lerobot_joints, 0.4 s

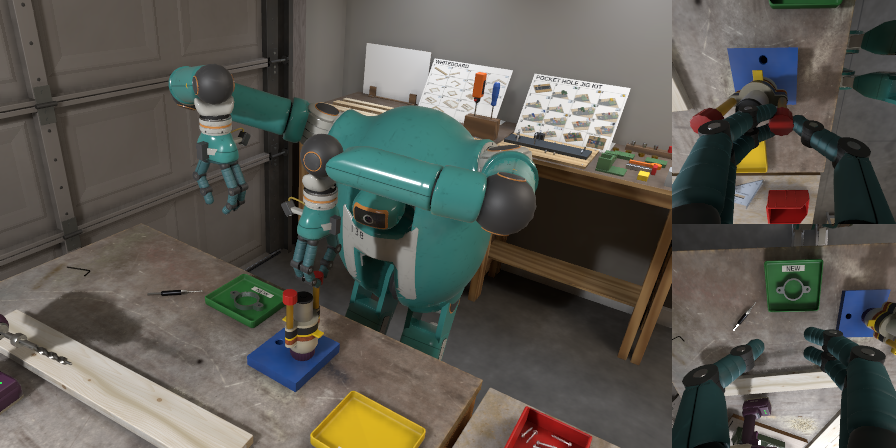R joints 104 73 -63 108 111 -103 -28, 414 -217 264, 0 -1 -100, -1 100 -1, 41, tips 0 -30 145, 12 29 146, -12 29 146. L joints 106 43 -70 102 -78 94 -102, 412 29 185, 0 0 -100, -100 8 0, 13, tips 0 15 144, 12 -15 145, -12 -15 145. Torso joints 472. Base. Camera 1101 511 721, -75 -48 -45, -56 83 4
{"right_j1.pos": 104.1, "right_j2.pos": 72.8, "right_j3.pos": -63.2, "right_j4.pos": 108.4, "right_j5.pos": 110.7, "right_j6.pos": -103.0, "right_j7.pos": -28.1, "right_grip.pos": 33, "right_thumb_x.pos": 0.0, "right_thumb_y.pos": -29.7, "right_thumb_z.pos": 145.4, "right_index_x.pos": 11.5, "right_index_y.pos": 28.6, "right_index_z.pos": 146.4, "right_middle_x.pos": -11.5, "right_middle_y.pos": 28.6, "right_middle_z.pos": 146.4, "left_j1.pos": 105.5, "left_j2.pos": 43.4, "left_j3.pos": -69.9, "left_j4.pos": 102.3, "left_j5.pos": -77.9, "left_j6.pos": 93.7, "left_j7.pos": -102.0, "left_grip.pos": 10, "left_thumb_x.pos": 0.0, "left_thumb_y.pos": 15.0, "left_thumb_z.pos": 144.0, "left_index_x.pos": 11.5, "left_index_y.pos": -15.3, "left_index_z.pos": 145.4, "left_middle_x.pos": -11.5, "left_middle_y.pos": -15.0, "left_middle_z.pos": 145.3, "t1.pos": 472.2, "forward.pos": 0.0, "left.pos": 0.0, "turn_left.pos": 0.0}

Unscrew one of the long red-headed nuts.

{"right_j1.pos": 104.1, "right_j2.pos": 72.8, "right_j3.pos": -63.3, "right_j4.pos": 108.3, "right_j5.pos": 110.6, "right_j6.pos": -103.0, "right_j7.pos": -28.1, "right_grip.pos": 33, "right_thumb_x.pos": 0.0, "right_thumb_y.pos": -30.0, "right_thumb_z.pos": 145.4, "right_index_x.pos": 11.5, "right_index_y.pos": 29.0, "right_index_z.pos": 146.5, "right_middle_x.pos": -11.5, "right_middle_y.pos": 29.0, "right_middle_z.pos": 146.5, "left_j1.pos": 108.9, "left_j2.pos": 43.9, "left_j3.pos": -74.2, "left_j4.pos": 101.8, "left_j5.pos": -75.7, "left_j6.pos": 90.5, "left_j7.pos": -48.3, "left_grip.pos": 0, "left_thumb_x.pos": 0.0, "left_thumb_y.pos": -21.9, "left_thumb_z.pos": 118.6, "left_index_x.pos": 11.5, "left_index_y.pos": 16.3, "left_index_z.pos": 128.6, "left_middle_x.pos": -11.5, "left_middle_y.pos": 14.9, "left_middle_z.pos": 128.8, "t1.pos": 472.3, "forward.pos": -0.1, "left.pos": -0.1, "turn_left.pos": 0.0}
